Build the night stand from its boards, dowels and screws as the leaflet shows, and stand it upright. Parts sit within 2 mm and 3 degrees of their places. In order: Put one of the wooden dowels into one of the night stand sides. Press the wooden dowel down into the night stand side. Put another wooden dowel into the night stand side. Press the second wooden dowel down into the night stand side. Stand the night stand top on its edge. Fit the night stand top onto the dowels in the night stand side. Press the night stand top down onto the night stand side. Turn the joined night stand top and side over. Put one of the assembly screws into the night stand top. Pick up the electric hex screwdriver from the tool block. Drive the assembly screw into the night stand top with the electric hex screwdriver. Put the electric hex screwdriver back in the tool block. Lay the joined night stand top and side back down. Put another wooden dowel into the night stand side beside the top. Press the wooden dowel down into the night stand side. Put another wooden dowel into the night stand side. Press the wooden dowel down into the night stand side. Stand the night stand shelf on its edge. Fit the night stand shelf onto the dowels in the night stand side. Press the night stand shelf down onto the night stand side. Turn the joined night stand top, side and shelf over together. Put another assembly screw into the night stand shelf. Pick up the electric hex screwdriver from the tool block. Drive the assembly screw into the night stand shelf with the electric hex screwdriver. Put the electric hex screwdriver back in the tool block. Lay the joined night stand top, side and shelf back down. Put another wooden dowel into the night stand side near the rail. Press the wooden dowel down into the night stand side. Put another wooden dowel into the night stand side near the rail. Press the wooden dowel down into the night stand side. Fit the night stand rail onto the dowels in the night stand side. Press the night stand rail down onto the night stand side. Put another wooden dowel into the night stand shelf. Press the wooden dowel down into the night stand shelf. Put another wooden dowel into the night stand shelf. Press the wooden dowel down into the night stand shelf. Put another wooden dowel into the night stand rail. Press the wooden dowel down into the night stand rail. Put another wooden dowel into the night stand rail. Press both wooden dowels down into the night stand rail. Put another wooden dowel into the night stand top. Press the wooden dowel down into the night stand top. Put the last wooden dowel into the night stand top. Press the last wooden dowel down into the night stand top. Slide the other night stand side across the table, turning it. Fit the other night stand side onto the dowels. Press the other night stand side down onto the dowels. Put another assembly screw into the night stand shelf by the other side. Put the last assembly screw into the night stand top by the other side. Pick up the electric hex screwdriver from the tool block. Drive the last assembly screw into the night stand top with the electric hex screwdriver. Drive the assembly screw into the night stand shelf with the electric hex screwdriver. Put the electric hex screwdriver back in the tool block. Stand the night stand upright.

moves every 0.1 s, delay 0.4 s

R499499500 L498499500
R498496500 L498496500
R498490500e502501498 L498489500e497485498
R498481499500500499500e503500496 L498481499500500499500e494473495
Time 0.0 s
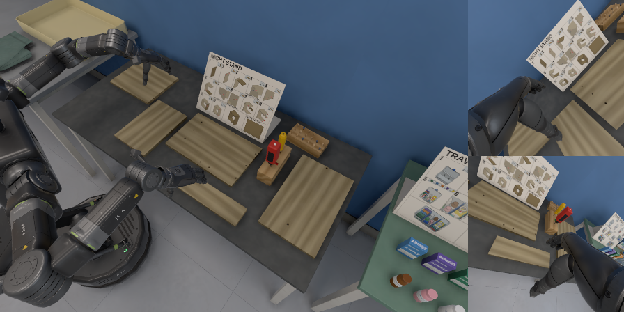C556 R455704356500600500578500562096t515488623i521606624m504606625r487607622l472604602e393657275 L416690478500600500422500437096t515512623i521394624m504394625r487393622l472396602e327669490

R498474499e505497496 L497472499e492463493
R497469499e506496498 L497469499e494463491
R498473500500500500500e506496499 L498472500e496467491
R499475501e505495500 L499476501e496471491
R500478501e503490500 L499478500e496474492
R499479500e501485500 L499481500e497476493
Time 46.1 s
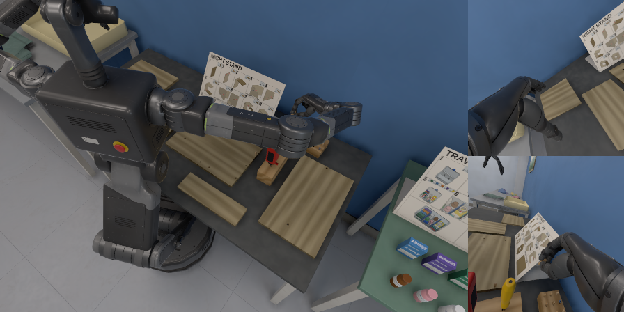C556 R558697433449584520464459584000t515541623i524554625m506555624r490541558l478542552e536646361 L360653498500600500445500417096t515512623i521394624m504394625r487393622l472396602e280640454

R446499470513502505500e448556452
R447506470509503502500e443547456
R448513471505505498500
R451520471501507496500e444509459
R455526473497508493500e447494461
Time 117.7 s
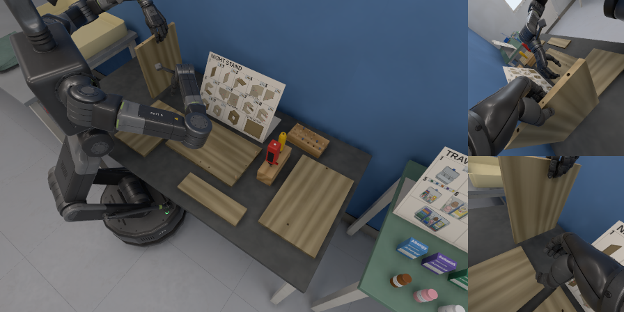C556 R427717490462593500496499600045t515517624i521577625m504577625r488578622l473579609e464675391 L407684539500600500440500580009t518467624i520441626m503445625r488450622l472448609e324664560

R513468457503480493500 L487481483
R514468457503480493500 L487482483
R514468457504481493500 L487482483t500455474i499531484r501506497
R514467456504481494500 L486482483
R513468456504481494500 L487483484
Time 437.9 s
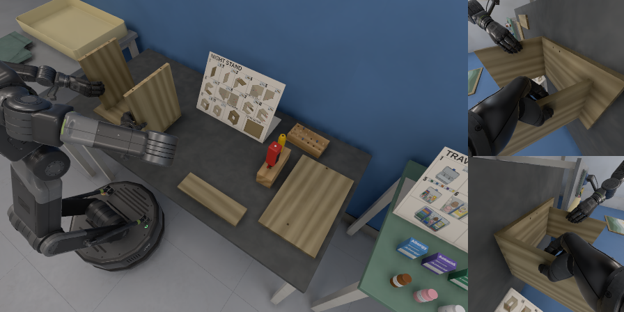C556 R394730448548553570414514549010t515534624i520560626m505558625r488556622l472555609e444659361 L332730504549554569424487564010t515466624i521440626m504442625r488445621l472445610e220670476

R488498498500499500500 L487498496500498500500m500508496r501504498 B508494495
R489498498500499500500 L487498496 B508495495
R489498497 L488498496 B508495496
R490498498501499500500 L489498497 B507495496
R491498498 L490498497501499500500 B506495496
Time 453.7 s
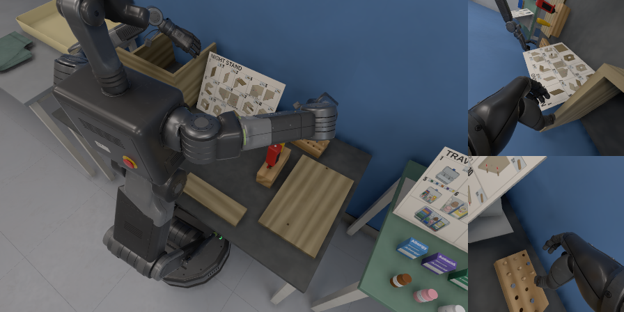C556 R584733457504600502509498600056t515512624i524583626m506582625r490540567l479539560e554643373 L448690520523586545417494555034t514478624i522429626m504429625r487429622l473426609e354661475

Rt500503500m500497500
Rt500499500i500498500m500499500
Rt501505499i499496499m500496499r500500499l500500499
Rt500502500i500500499m500499500l501500500
Rt500505499i500498499m500498499
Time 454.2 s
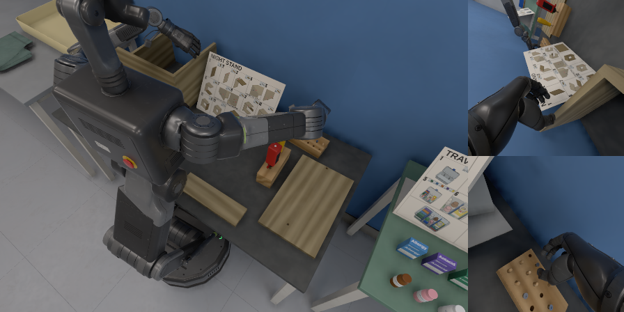C556 R583744459499600500523500597024t515526624i524566626m506566625r490540567l479539560e550651379 L448690520524586545417494555034t514478624i522429626m504429625r487429622l473426609e353661475

Rt500500501i500502500m500501500l500500501
Rt500499500
Rm500502501
hold
hold
hold
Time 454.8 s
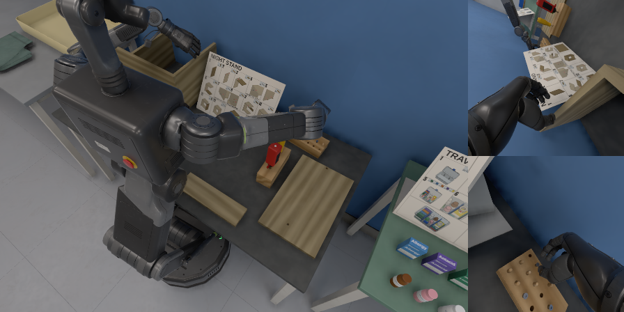C556 R583744459500600500523500597018t515530624i524563625m506563625r490540566l479539560e550651379 L448690520524586545417494555034t514478624i522429626m504429625r487429622l473426609e353661475

hold
R499506498t500504500i500497500m500496500
R499512497t501506499i500498500m500497499l500500499
R498515497t500501500i500499500m500498500l501500500
R499511499500501499500t500502500i500499500m500498500
R499509499t501512497i499494499m500494498r500501498l500500498
R499508499t500501500i500499500m500499500r500501500l500499500
Rt501509497i500495499m500495498r500500499l500500499
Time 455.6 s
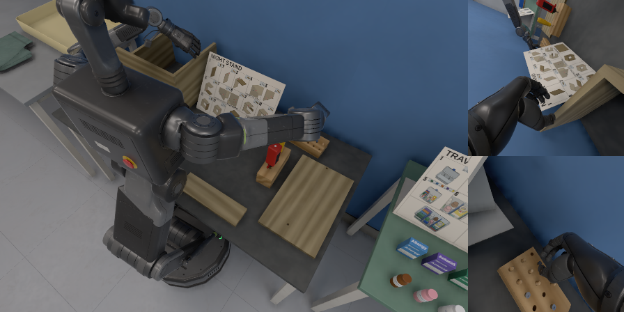C556 R583747459500600500522500597014t515533624i523562625m506562625r490540566l478539559e549654379 L448690520524586545417494555034t514478624i522429626m504429625r487429622l473426609e353661475

R499502499t499494502i501502501m500503501r500500501l500500501
Rt499493502i501503501r500500501 L500499499
Rt499492502
Rt499492502i501504501
hold
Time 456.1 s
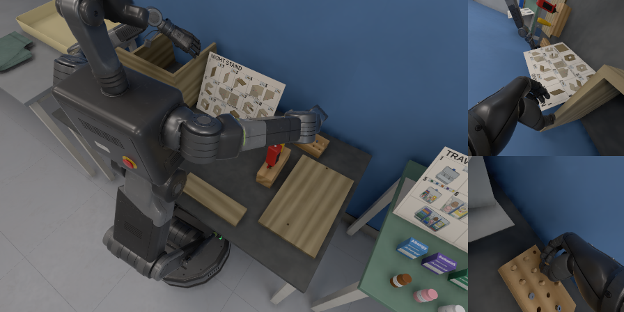C556 R583751459500600500523500597005t516538623i523558624m506557624r490540565l479539559e547658380 L447690520524586545417494555034t514478624i522429626m504429625r487429622l473426609e353661475

R499502497t500496501i500497500m500496500
R499501497t500498500
Ri500495500m500496500
Ri500495500m500496500
Ri500495500m500496500
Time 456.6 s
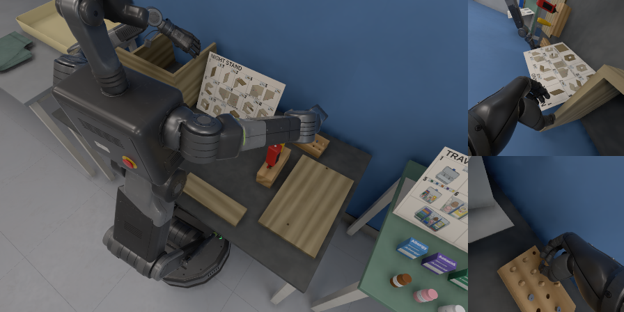C556 R583750459500600500524500597011t515534624i524561625m506561625r490540566l478539559e547658381 L448690520524586545417494555034t514478624i522429626m504429625r487429622l473426609e353661475

R498501497t500499500i499494499m500495500
Rt500501500i499498499m500500499
R499500498t500506499i499497499m500499499r500500499l501500499
Rt501511497i499496498m500497498r500500497l501500497
hold
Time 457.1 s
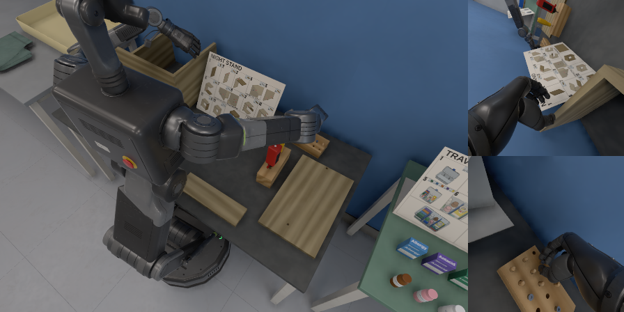C556 R583750459501600500523500597007t515533624i524555626m506554625r490540566l478539559e547658380 L448690520524586545417494555034t514478624i522429626m504429625r487429622l473426609e353661475

Rt501508498i499495498m500496498r500500497l501500497
Rr500500497l501500497
hold
Rr500500497l500500498
Rl500500498
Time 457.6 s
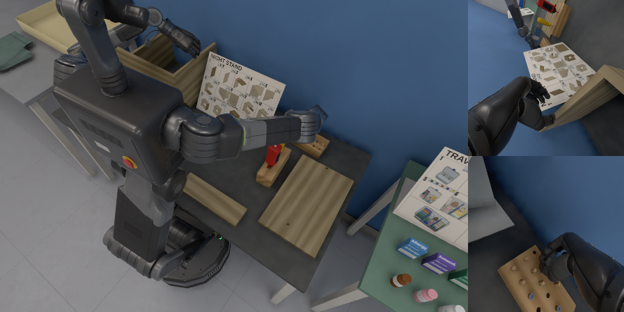C556 R583751459500600500523500597001t515537623i524553625m506552624r490540563l479539557e547658380 L448690520524586545417494555034t514478624i522429626m504429625r487429622l473426609e353661475

Rr500501497
hold
Rl500501499
R499497499t500506498i499496499m500497499r499501498
R499494499t500505499l500501499
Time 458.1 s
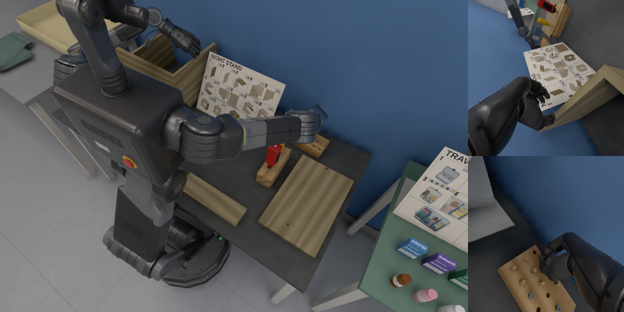C556 R583750459500600500523500597001t515537623i524553625m506552624r491540559l479539553e547658380 L448690520524586545417494555034t514478624i522429626m504429625r487429622l473426609e353661475

R499490499r499501499l500501499
R500486499r500502499
R500483499t501505498r500501500l500501500
R500481499
R499481500
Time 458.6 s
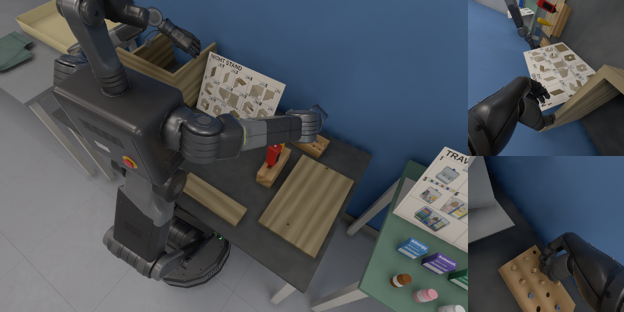C556 R583750459500600500523500597001t515536624i524553625m507552624r490542556l479540552e548657380 L448690520524586545417494555034t514478624i522429626m504429625r487429622l473426609e353661475

R499482499i499497499m499498499
R499485499
R499489499
R499494499
hold
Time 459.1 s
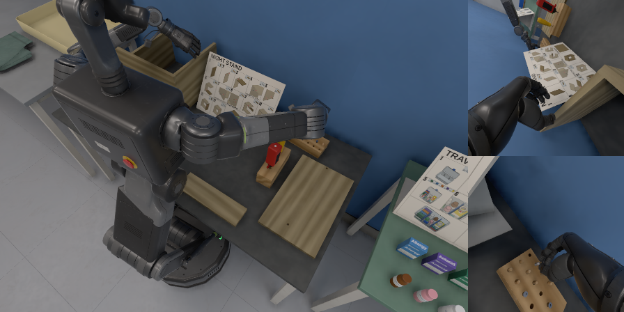C556 R583742459501600500523500597001t515536624i524553625m507552624r490543556l478541551e551650378 L448690520524586545417494555034t514478624i522429626m504429625r487429622l473426609e353661475

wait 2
R500499497
R500499494
R500499492t500504499r500500501l501500501
R500500491
R500502493
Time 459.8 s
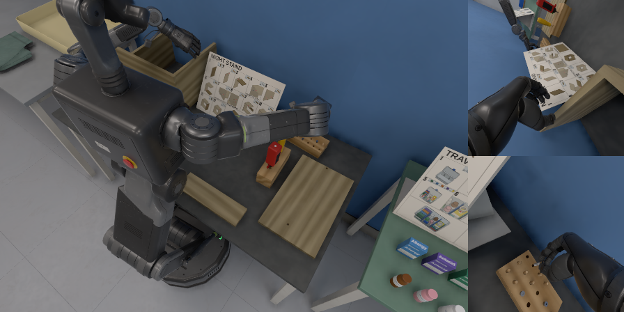C556 R583739459500600500523500597001t515536623i524553625m506552624r490543556l478541551e552646377 L448690520524586545417494555034t514478624i522429626m504429625r487429622l473426609e353661475

R499504496
R499504499
R499502500
R500501500
R500501499
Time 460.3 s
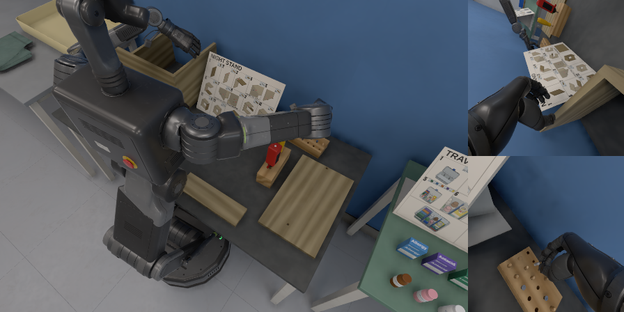C556 R584739456500600500523500597001t515536624i524553625m506552624r490543557l479541552e553645375 L448690520524586545417494555034t514478624i522429626m504429625r487429622l473426609e353661475

hold
hold
hold
hold
hold
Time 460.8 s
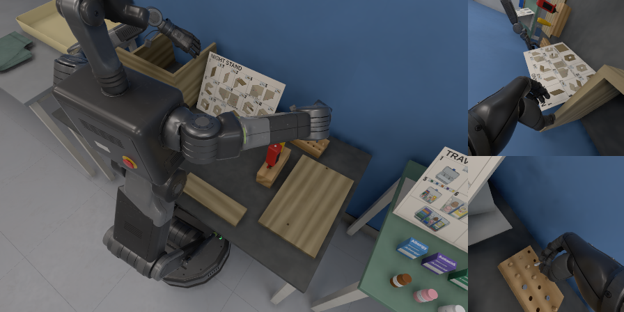C556 R584741456500600500523500597000t515536623i524552625m506551624r490543557l479541552e552647375 L448690520524586545417494555034t514478624i522429626m504429625r487429622l473426609e353661475

R499498500
hold
hold
hold
hold
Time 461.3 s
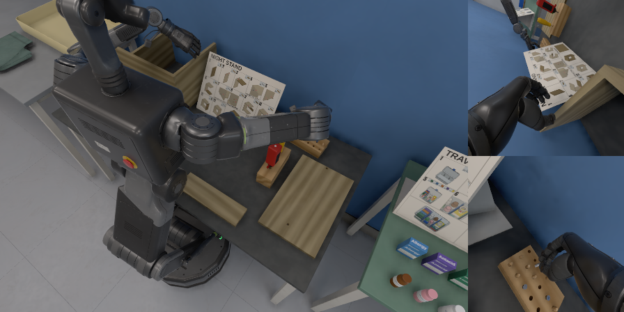C556 R584741456500600500523500597000t515538623i523551625m506551624r490543557l479541552e552647375 L448690520524586545417494555034t514478624i522429626m504429625r487429622l473426609e353661475

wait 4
R499490499 L502499498
R499481499500499500500 L505498497501501500500
R499469499 L508497496501502500500
R496462498500498499500e508473489 L510497495500503500500
R485455500498495495500e506460490 L511497494500503500500
R472453501496490490500e503454494 L512497494500503500500e506499502
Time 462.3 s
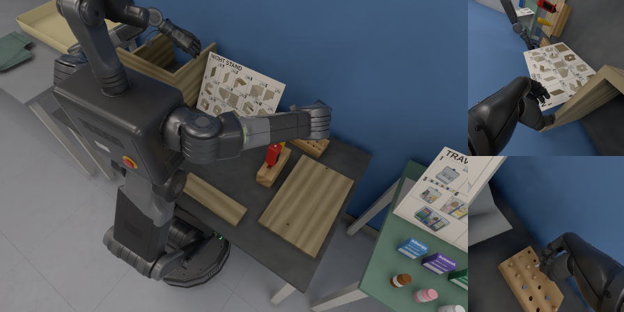C556 R583739456500600500523500597000t515538623i523551625m506550624r490543557l479541552e553646375 L448690520524586545417494555034t514478624i522429626m504429625r487429622l473426609e353661475

R461452504496487487500e500455496 L511497495e511500503
R457456504495486486500e501470491 L511498495500502500500
R454457505496486485500e502484488 L511497495500503500500
R452459506496486484500e502495490 L511497494
R451461505497486484500e500495497 L510498495500502500500
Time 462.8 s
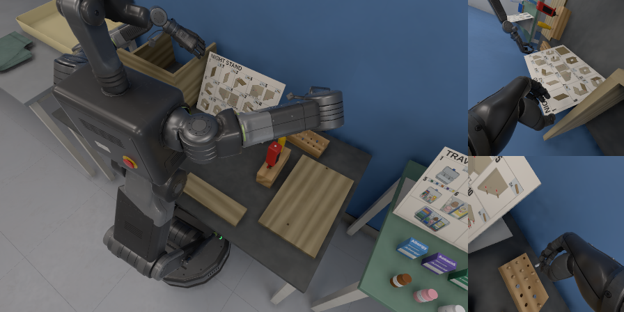C556 R577720456509600498514501599000t515538623i523551625m506550624r490543557l479541552e556630371 L454689517526586545419494559034t514478624i522429626m504429625r487429622l473426609e357661476

R449462506498485484500 L508497496501502500500
R446464505498485484500 L507498496500502500500
R444467504499486484500 L506498496500502500500
R444469503499487484500 L507498497500502500500
R444471502500486484500e486480527 L507498497
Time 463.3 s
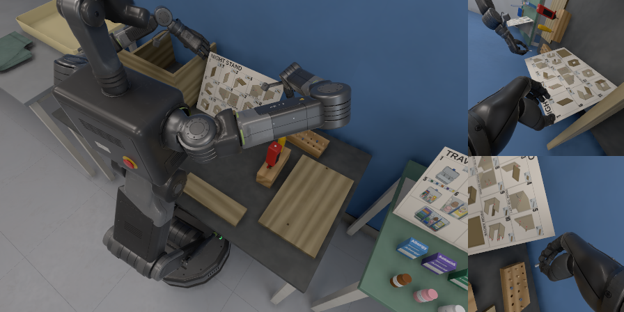C556 R556701459535594497492507599000t515538623i523551625m506550624r490543557l479541552e556621366 L459689515527586544421494561034t514478624i522429626m504429625r487429622l473426609e362662478

R445473501501487484500e483478530 L507498496500502500500
R446474500501487483500 L507498496
R450476501502489484500 L507498496500502500500
R456479502502490485500 L507498496
R468484502502493489500 L506497496
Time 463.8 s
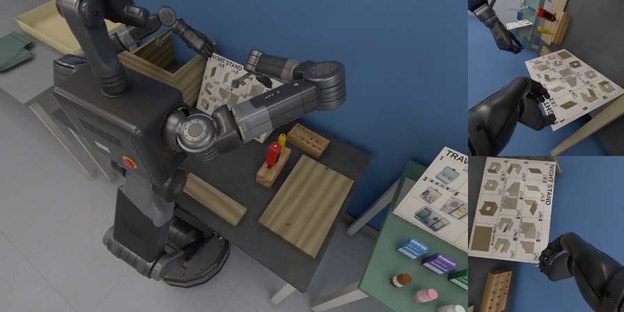C556 R531685462558581507471513595000t515538623i523551625m506550624r490543557l479541552e552613375 L463688514528586543423493564034t514478624i522429626m504429625r487429622l473426609e365662478

R479489501501495492500 L504498497500501500500
R491494500 L502498498
R497497499
hold
hold
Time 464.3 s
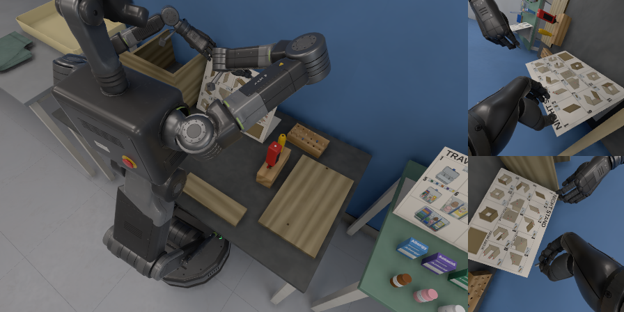C556 R511675464574565520460518590000t515538623i523551625m506550624r490543557l479541552e543605389 L466688513529586542425493566034t514478624i522429626m504429625r487429622l473426609e368662479

hold
hold
hold
R501500498
hold
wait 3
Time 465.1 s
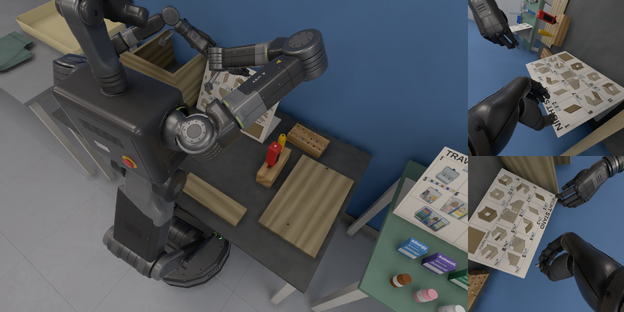C556 R509674464575563521459519589000t515538623i523551625m506550624r490543557l479541552e541604391 L466688513529586542425493566034t514478624i522429626m504429625r487429622l473426609e369662479

B500504502
B501512505
B502521508
B503530511
R495498502500500499500 L496500502 B503538515
B503545518
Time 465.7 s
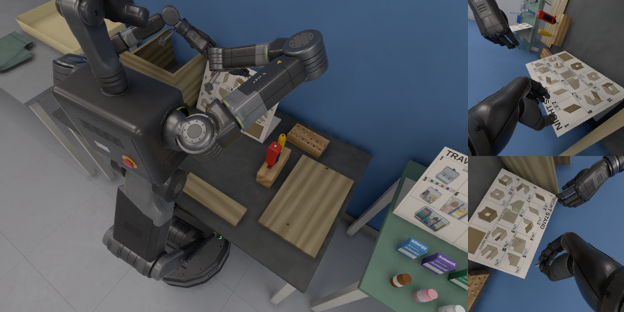C556 R509674464574563521459519589000t515538623i523551625m506550624r490543557l479541552e541604391 L465687513529586542425493566034t514478624i522429626m504429625r487429622l473426609e368662479

B503551520
B504555522
B504559523
B504561524
B504563525
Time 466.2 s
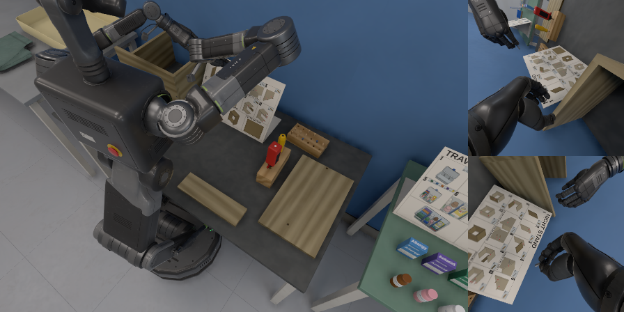C556 R488674479573563525454519587000t515538623i523551625m506550624r490543557l479541552e526604406 L442688526527586543422493562034t514478624i522429626m504429625r487429622l473426609e350662486

B505564525
B505563525
B504559523
B503556522
B503551520
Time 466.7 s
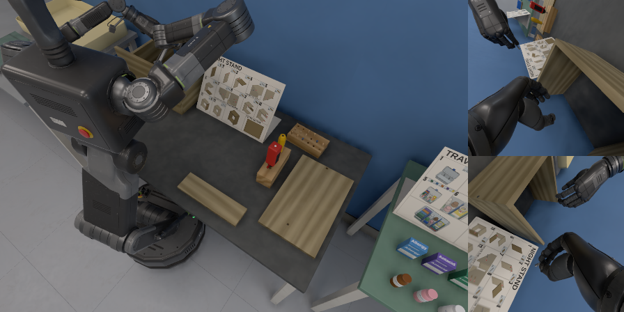C556 R452674501571563531447519583000t515538623i523551625m506550624r490543557l479541552e497604431 L402688544523586546417493555034t514478624i522429626m504429625r487429622l473426609e314662496

B503545518
B503538515
B503530512
B502522509
B501513505
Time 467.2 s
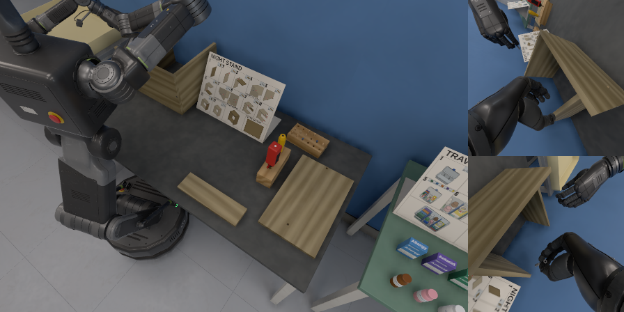C556 R416674519568563537441519578000t515538623i523551625m506550624r490543557l479541552e466604453 L363688557519586547412493548034t514478624i522429626m504429625r487429622l473426609e279662503

hold
hold
hold
hold
hold
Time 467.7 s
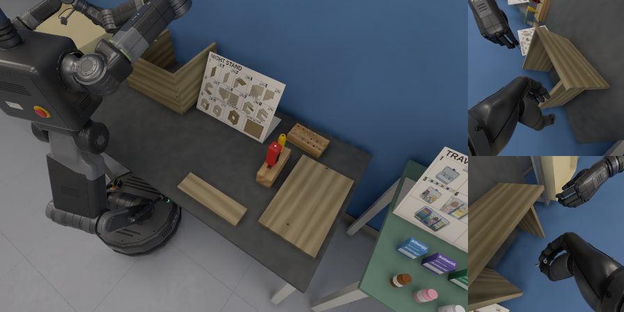C556 R401674526567563539438519576000t515538623i523551625m506550624r490543557l479541552e451604463 L347688562518586548411494545034t514478624i522429626m504429625r487429622l473426609e262662505

hold
hold
hold
hold
R491505493501497497500 L504500499500501500500
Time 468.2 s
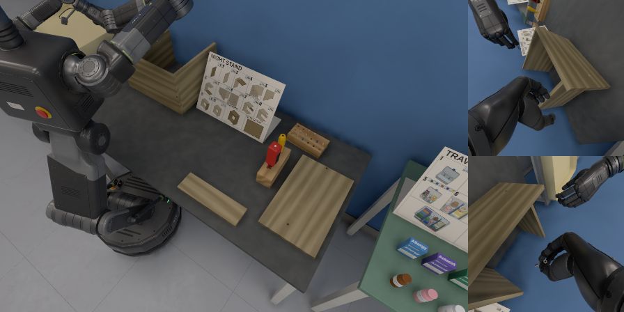C556 R401674526567563539438519576000t515538623i523551625m506550624r490543557l479541552e450604463 L347688562518586548411493545034t514478624i522429626m504429625r487429622l473426609e262662505

R479512487501493494500 L508502499500502500500
R463521480501489491500 L513505498500504500500
R455525477502487488500 L516506498500505501500
R450530477503485486500e451524536 L517507498499505501500
R450532479504485486500e453542533 L518506498500505501500
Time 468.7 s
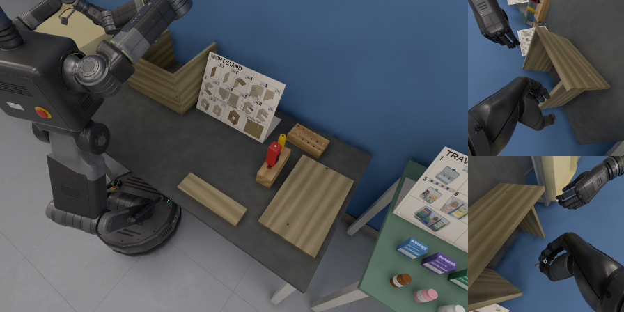C556 R399675524568561541437520575000t515538623i523551625m506550624r490543557l479541552e450604464 L348688562518586548411493546034t514478624i522429626m504429625r487429622l473426609e262662505

R452537482504486485500e457560529 L518506498500506500500
R455541486504487485500e461572521 L519506497500506500500
R459544492504487484500e463571512 L519505498500506500500
R464550497504487484500e467570503 L518507497501506500500
R468552503504488484500e473568495 L517505497501506500500
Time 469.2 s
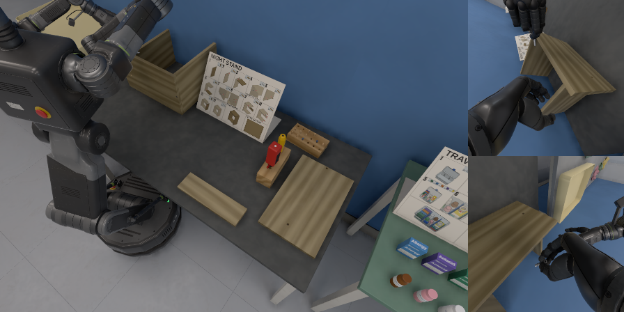C556 R377688516568545558427532560000t515538623i523551625m506550624r490543557l479541552e431614479 L356692561521587546415493553034t514478624i522429626m504429625r487429622l473426609e269663507

R472555509504489484500e477567488 L516505497501506500500
R477555514504490484500e482563482 L515505498501505500500
R481555518504490485500e484558478 L514504498501505500500
R486551520504491487500e487550477 L512504498501504500500
R489545520503492489500e487541478 L511504497501504500500
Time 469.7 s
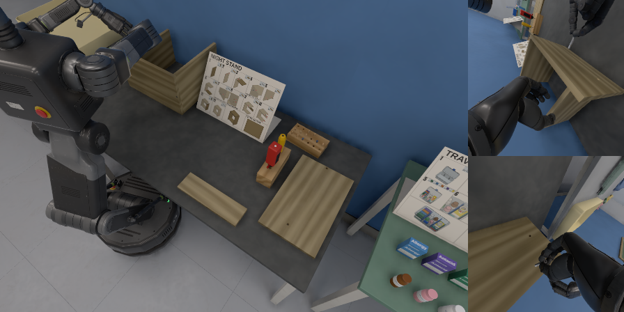C556 R358711515564523574427548548000t515538623i523551625m506550624r490543557l479541552e414647484 L364695561526586543421493561034t514478624i522429626m504429625r487429622l473426609e276664509

R493533516502494492500e491531482 L509503497
R497521511501496495500e495521486 L507501498500502500500
R499510506e499511492
R501503502500499499500
hold
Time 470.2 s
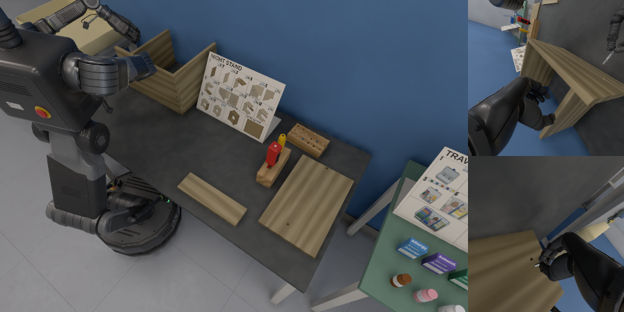C556 R350734524557505582434562542000t515538623i523551625m506550624r490543557l479541552e404674474 L370698560529586543426492567034t514478624i522429626m504429625r487429622l473426609e282664509

hold
hold
hold
hold
hold
R502499499 L502499498
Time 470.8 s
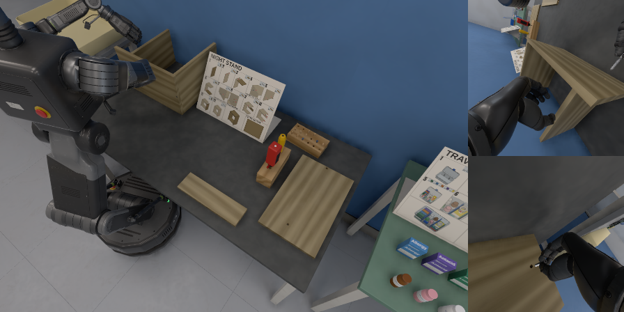C556 R349739527554502584435564540000t515538623i523551625m506550624r490543557l479541552e403680470 L371698560529586542427492567034t514478624i522429626m504429625r487429622l473426609e284664510

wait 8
R502499501499499501500
R503498504e508502498
R505498507498498502500e512503497
R506499508497497502500e514502497
R506498508498497502500e513501498 L501498499
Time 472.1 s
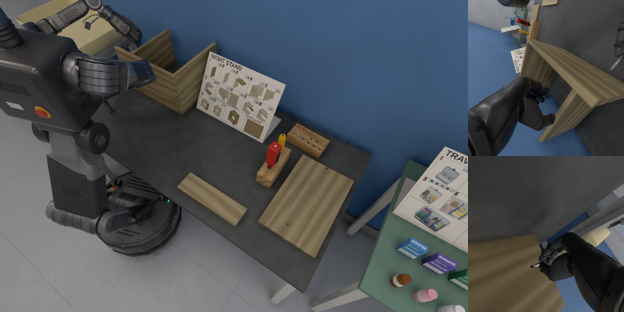C556 R349739527555503584435564540000t515538623i523551625m506550624r490543557l479541552e403680471 L371698560529586542427492567034t514478624i522429626m504429625r487429622l473426609e284664510

R506498507499498501500e510502497
R505499506e507504496
R504499505e505504496
R504499505
R504499504
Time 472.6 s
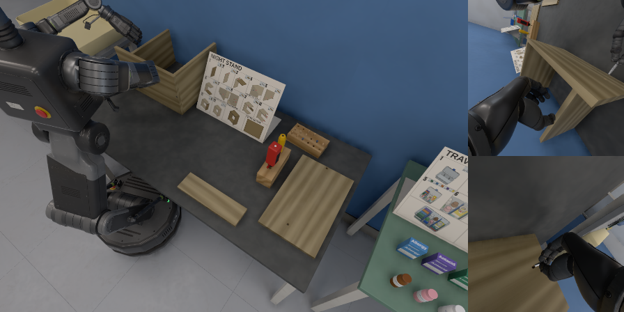C556 R351739530552507585432564536000t515538623i523551625m506550624r490543557l479541552e408680470 L372698560529586542427492567034t514478624i522429626m504429625r487429622l473426609e284664510

R506499506
R507499507
R506499507
R504499505
hold
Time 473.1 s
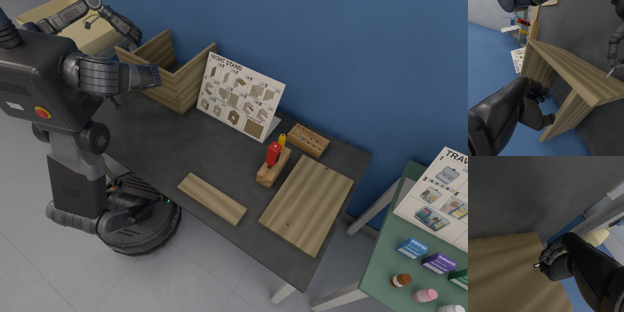C556 R353739533551507586432564535000t515538623i523551625m506550624r490543557l479541552e410682468 L372698560529586542427492567034t514478624i522429626m504429625r487429622l473426609e284664510

hold
hold
hold
hold
Ri499500500m501501501r500499501l501500501
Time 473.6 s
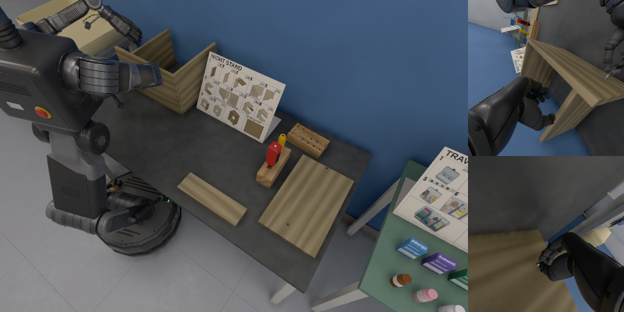C556 R355739536551507586432564535000t515538623i523551625m506550624r490543557l479541552e411681469 L372698560529586542427492567034t514478624i522429626m504429625r487429622l473426609e284664510

Rt500498500i500505500m501505501r500500502l500500502
Rt500494501i501509500m501510501r500498506l501498505
Rt500493502i501510501m500511501r500499505l500499503
Rt500495501i500507501r500500504
Rr500500502l500500502
Rr500500502
Rl500500502
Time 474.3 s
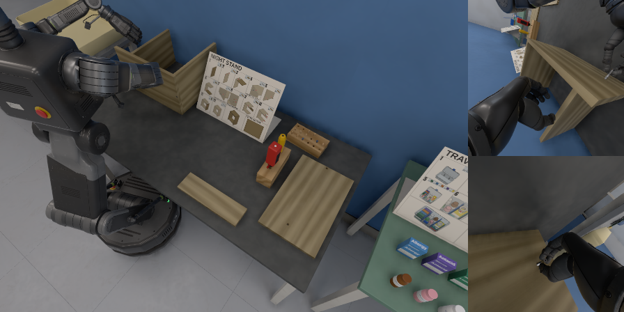C556 R355739536551507586432564535008t515535623i524558625m507558625r490541562l479540556e412681469 L372698560529586542427492567034t514478624i522429626m504429625r487429622l473426609e284664510

Rr500499501l500500501
Rr500499501l500499501
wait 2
R498499494
R495499488
R495498479501500500500
R501498472502501500500
R518497464504501499500
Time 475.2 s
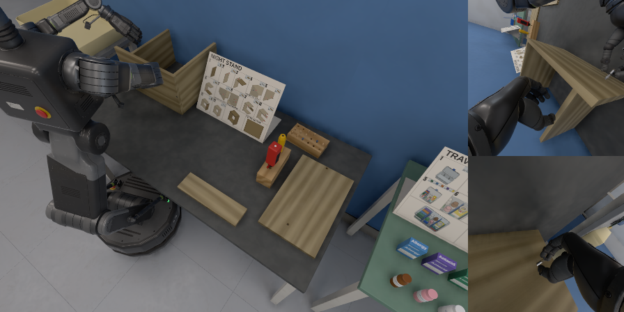C556 R355739536551507586431564535016t515531624i523563626m506563625r490540566l478539559e412681469 L372698560529586542427492567034t514478624i522429626m504429625r487429622l473426609e284664510

R534497461506502499500
R545496461507502499500e542509477
R547495462508502500500e543508474
R548493462508502500500
R548492463508502500500
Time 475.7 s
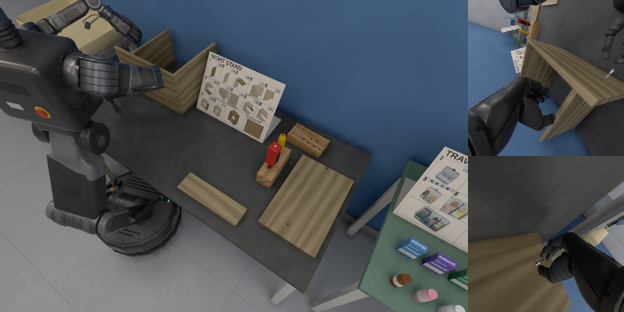C556 R355738526551505586432563537016t515531624i523563626m506563625r490540566l478539559e414684466 L371698560529586542427492567034t514478624i522429626m504429625r487429622l473426609e284664510

R549492464508501500500
R549492466508501501500e540490476
R550492466507501501500e540488474
R551491466506501502500e543488463
R551491467506500503500e544487456
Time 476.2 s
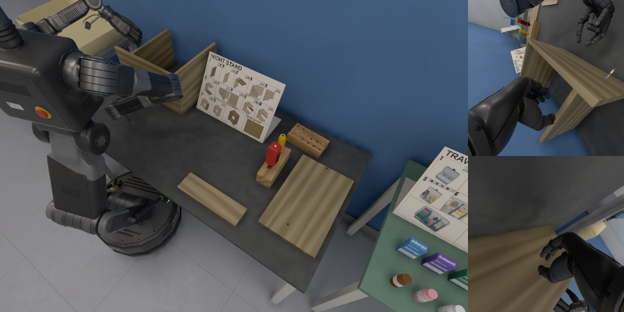C556 R377735508554496584433558546016t515531624i523563626m506563625r490540566l478539559e435686454 L372698560529586542427492567034t514478624i522429626m504429625r487429622l473426609e284664510

R550491467506499504500e543484449
R550492467505499505500e540480446
R550493467504499505500e536476446
R550493468503499506500e532470451
R550493468503498506500e527467451
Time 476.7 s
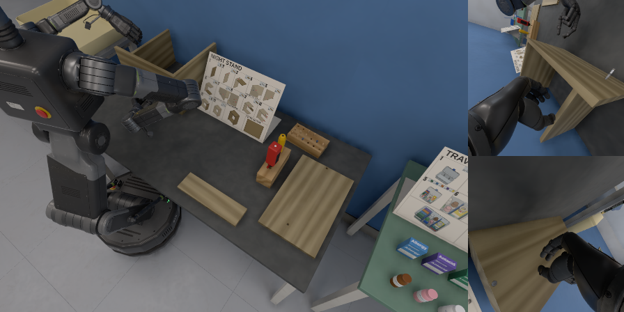C556 R401731491554489583431551552016t515531624i523563626m506563625r490540566l478539559e455681438 L372698560529586542427492567034t514478624i522429626m504429625r487429622l473426609e284664510

R550494467502498507500
R550496467502498508500
R550497467501497509500e514464461
R550497467500497510500
R550497467499497510500
